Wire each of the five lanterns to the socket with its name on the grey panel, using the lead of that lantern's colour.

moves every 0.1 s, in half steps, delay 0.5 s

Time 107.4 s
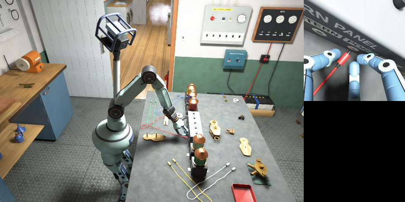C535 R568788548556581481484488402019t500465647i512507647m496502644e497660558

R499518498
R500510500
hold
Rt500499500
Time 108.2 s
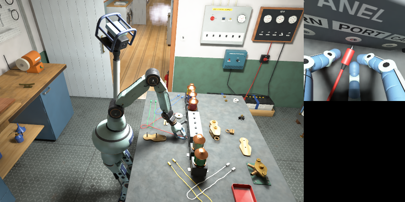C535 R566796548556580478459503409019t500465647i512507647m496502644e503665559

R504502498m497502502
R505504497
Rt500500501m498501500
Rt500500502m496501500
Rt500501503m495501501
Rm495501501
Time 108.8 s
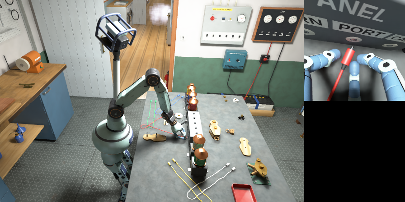C535 R567796548556580478459503409018t500465645i512507647m498502644e503665559

R501506497t500511501m496501502
Rt500508503m497501502
Rt500509503m499501503
Rt500510502m502500502
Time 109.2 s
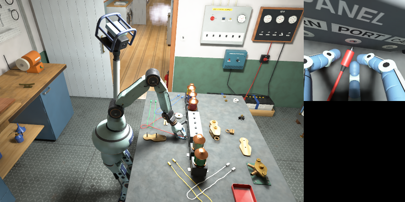C535 R567796548556580478459503409019t500465646i512507647m497502644e503665559

Rt500511501m504499501
Rt500515498m505498498
Rm502499498
Rm500499497
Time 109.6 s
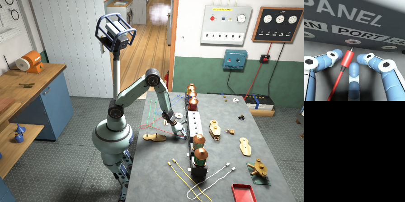C535 R567796548557580478459504409017t500469649i512507647m494503644e503665559

Rm497499498
Rm497497498
Rm498495498
Rm500493498
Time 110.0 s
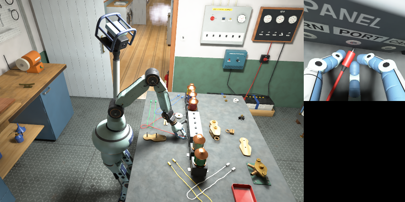C535 R567795548557579479460505409013t500475652i512507647m496503646e502665559

Rm502492499
Rm504492499
Rm505493500
Rm506494499
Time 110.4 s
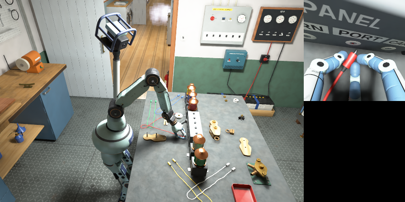C535 R568795548557579479459505409012t500478652i512507647m495504644e502665559

Rm507494497
Rm507494495
Rm503496496
Rm497497498
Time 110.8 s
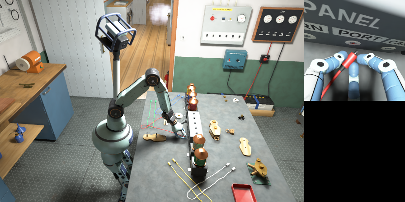C535 R568795548557579479459505409012t500477652i512507647m494502645e502665559

Rm493498500
Rm491497500
Rm493496499
Rm496495498
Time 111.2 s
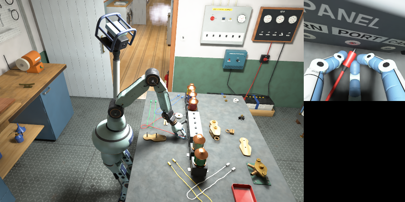C535 R568795548557579479459505409010t500477652i512507647m498503646e502665559

Rm502494497
Rm507494498
Rm508498500
Rm509500500
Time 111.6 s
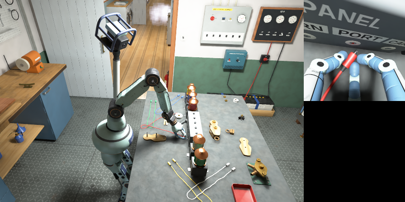C535 R568795548557579479459505409013t500478652i512507647m494503645e502665559

Rm509500499
Rm509497497
Rm506494496
Rm502492495
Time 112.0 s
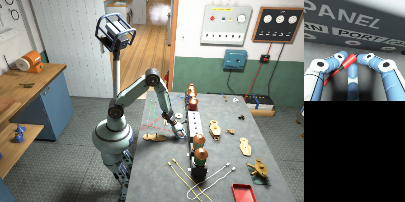C535 R568795548557579479459504409013t500478652i512507647m491502644e502665559

Rm495492498
Rm489493499
Rm488493499
Rm490493499
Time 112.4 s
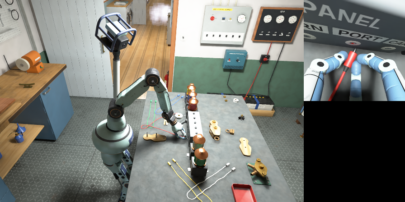C535 R568795548557579479459505409011t500478652i512507647m499505645e502665559

Rm496493499
Rm503495500
Rm507497500
Rm509500500
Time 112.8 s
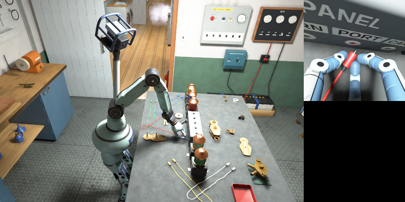C535 R568795548557579478459505409011t500478652i512507647m496503644e502665559

R498510496m511502500
R498508496m512501498
Rm510498496
Rt500509498m504495495
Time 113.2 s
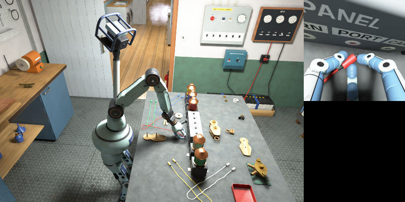C535 R568795548557579478459504409014t500478652i512507647m490501644e502665559

Rt500510498m495493498
Rt500511498m488493500
Rm487493500
Rm488493499
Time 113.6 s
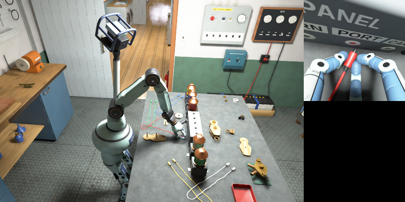C535 R568795548557579478459504409011t500479651i512507647m499506646e502665559

Rm493490497
Rt500528486m499488497
Rt500528485i500500499m504487497
Ri500499499m503490500
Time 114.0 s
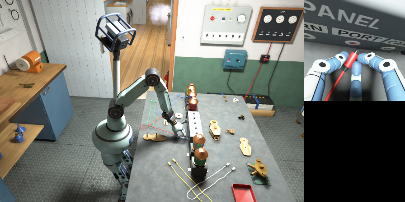C535 R567795548557579478459504409011t500480652i513507647m497505645e502665559

Rt500525487i501497499m502493500
Ri500496498m500492499
Rt500522488i499495498m499489498
hold
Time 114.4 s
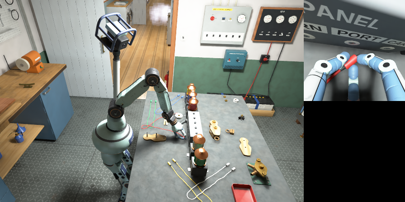C535 R567795548557579478459504409012t500483652i511507647m489504644e502665559

hold
hold
hold
R499500498
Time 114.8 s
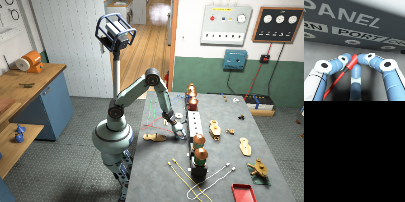C535 R567795548556580478459503409011t500486650i513507646m492509645e502665559

R499492498
R499486498500492500500
R497486499500482500500i499504502m503489497
R496488500500476500500t500512494m510488494
R496488502500472500500t500505497i499503501m517490491
R496490502500470500500i499500500m519494492
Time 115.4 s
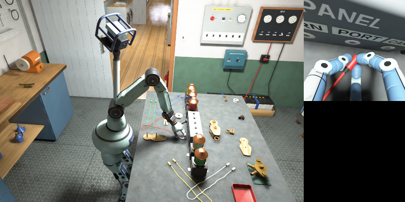C535 R567795548556580478459503409010t500487649i513505645m491509646e502664559

R495492503500470500500t500504497m520496492
R495492503500470500500t500506496m520496492
R495492503500470500500
R495492503500470500500
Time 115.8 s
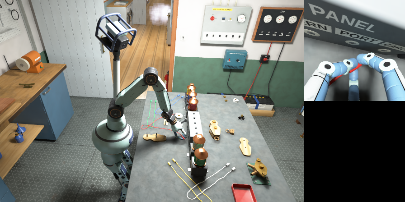C535 R567792548558580484470503405009t500500643i512507647m478510650e499662556

R497492504500470500500t500508495m514490493
R499490503500472500500t500512491i499499499m511489495
R501490502500476500500t500515489m508489496
R502494499500486500500t500516487i498499498m507489496
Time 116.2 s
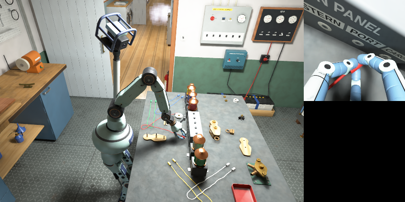C535 R566790549560580497492502400009t500499643i512507647m482516650e497660552

Rt500512491i499499500m508488496
Rt500508494
hold
hold
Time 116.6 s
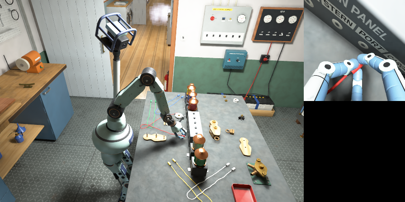C535 R565788550559580510513502401010t500501642i512507647m483517650e495659548

hold
hold
hold
hold
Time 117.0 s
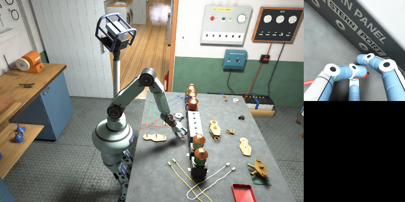C535 R565787550559580514520502402017t500515631i511506646m480510650e494658547

hold
hold
hold
R498510501
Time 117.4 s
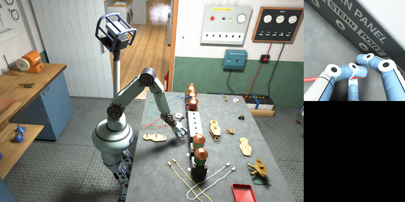C535 R565787550559580514519502402017t500516630i511506647m481508649e494658547

R498518501
R500522500
R500520500
R500512500
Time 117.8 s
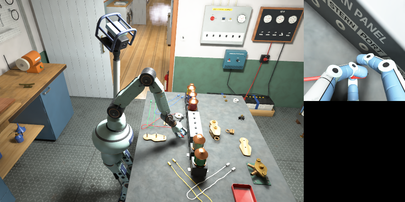C535 R565787550559580514519502402017t500516630i511506647m480507649e495658547

hold
hold
Rt500492508i501501500m498501500
Rt500475518m496502500
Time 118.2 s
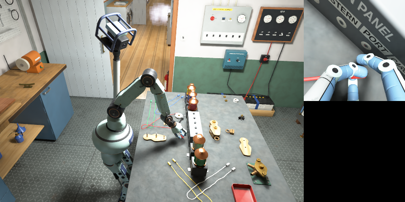C535 R565790550559580514519502402017t500516630i511506647m480507649e497660547

Rt500476517m496503500
Rt500484508m500504499
Rt500489502m503505498
Rt500489502m503501499
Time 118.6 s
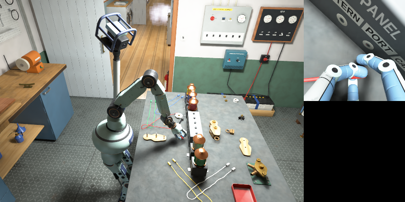C535 R565792550559580514519502402017t500516630i511506647m480507649e498661546

Rt500488502m502499499
Rt500488500m501499499
Rt500489499
Rt500489499m500501499
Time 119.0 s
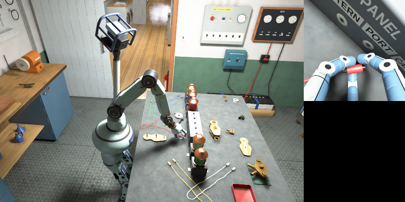C535 R565792550559580514519502402015t500493647i512507647m476510649e498661546

Rt500486500
Rt500490500
Rt500498499i496498500m508496500
Rm507496501
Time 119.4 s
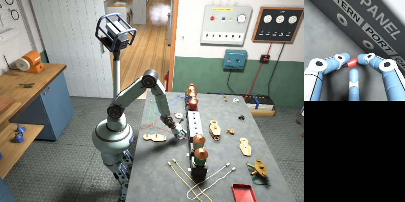C535 R565792550559580514519502402022t500481648i512507647m479511648e498661546

Rm507496501
Rt500501500m508495499
hold
hold
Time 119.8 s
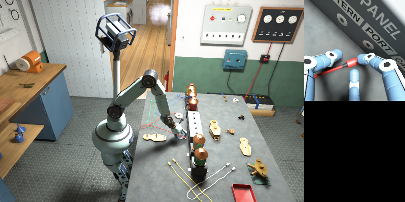C535 R565792550559580514519502402032t500466647i512507647m479512647e498661546

hold
hold
Rm501500500
hold
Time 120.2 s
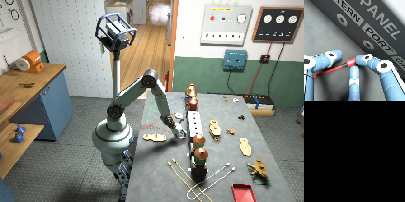C535 R565792550559580514519502402023t500468646i509505647m486508648e498661546

hold
R498500501500504500500
R496500504498508501500
R494498505498514501500
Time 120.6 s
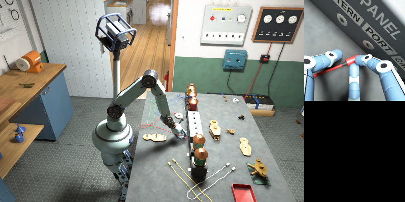C535 R565792550559580514519502402019t500468647i508505647m491505647e498661546

R494498505496520500500
R494498505494524501500
R493498508494526501500
R493496508496528502500
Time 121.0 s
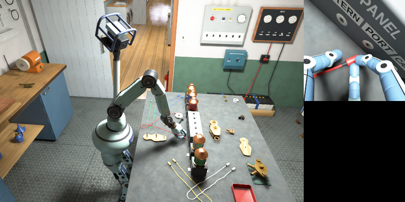C535 R565792550559580513518502402019t500468647i508505647m491505647e498661547

R492498506495528503500
R494498505495528503500
R494498505495528503500
R494498505495530503500
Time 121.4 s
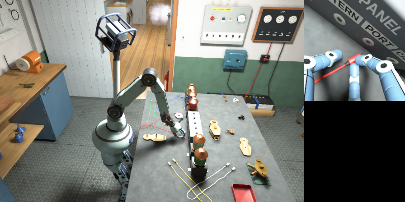C535 R564791551560580502504499400018t500468647i508505647m492505647e497660551

R494498505496530504500
R492500506496532504500
R492500506496532504500
R492498506496530504500
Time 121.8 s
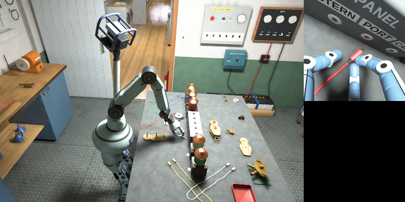C535 R562791552557581487484496401018t500468647i508505647m492505647e497659557

R492498506497528504500
R491498504497522504500
R493498504499514503500
R496500502501506502500
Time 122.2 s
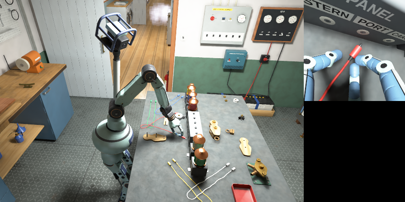C535 R561790552551581472463492407018t500468647i508505647m492505647e497660563

hold
hold
R513504485500498500500
R526508471500496500500
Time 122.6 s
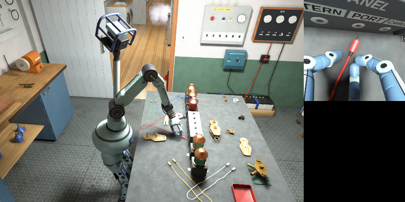C535 R559790553542582461446488417018t500468647i508505647m492505647e497661568

R528516471500496500500
R522522478
R514522488500498500500
R504518496
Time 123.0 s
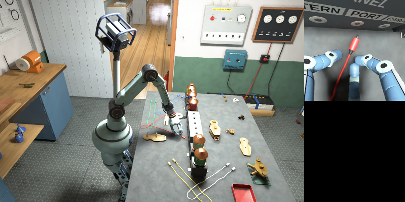C535 R558790554540582460444488418018t500468647i508505647m492505647e497661568

R502512499
R499508498
R499508498498500501500t500499501
hold
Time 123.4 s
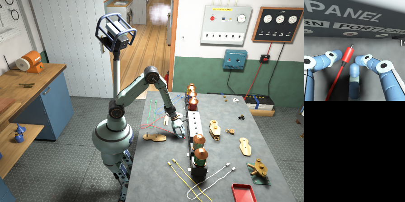C535 R564793548541582461445488417018t500468647i508505647m492505647e501664565

Rt500499502
Rt500503501i496497500m504497500
Rt500504501
R498512496t500505500i496497500m505497500
